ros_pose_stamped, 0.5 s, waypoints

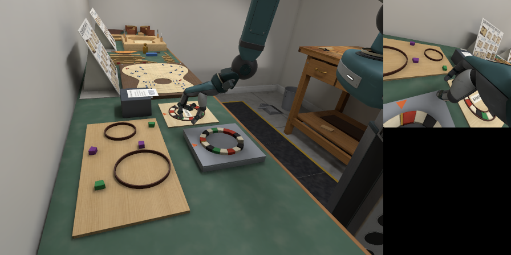R 570 133 73, 17 30 -94, 98 -16 12, 18, tips 15 24 124, 15 70 126, 6 44 74. Base. Camera 376 767 429, 23 -83 -51, -95 -31 6
pose: {position: {x: 0.5701, y: 0.1331, z: 0.0731}, orientation: {x: -0.742, y: -0.647, z: -0.164, w: 0.061}}
gripper: {position: 0.0178}
thumb: {thumb_x: 0.0148, thumb_y: 0.0240, thumb_z: 0.1241}
index: {index_x: 0.0154, index_y: 0.0698, index_z: 0.1256}
middle: {middle_x: 0.0062, middle_y: 0.0439, middle_z: 0.0742}
base: {forward: 0.0000, left: 0.0000, turn_left: 0.000}

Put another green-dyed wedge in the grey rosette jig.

pose: {position: {x: 0.6849, y: 0.1353, z: 0.0606}, orientation: {x: -0.816, y: -0.457, z: -0.312, w: 0.166}}
gripper: {position: 0.0175}
thumb: {thumb_x: 0.0150, thumb_y: 0.0239, thumb_z: 0.1242}
index: {index_x: 0.0153, index_y: 0.0699, index_z: 0.1248}
middle: {middle_x: 0.0062, middle_y: 0.0440, middle_z: 0.0745}
base: {forward: 0.0001, left: 0.0000, turn_left: 0.000}
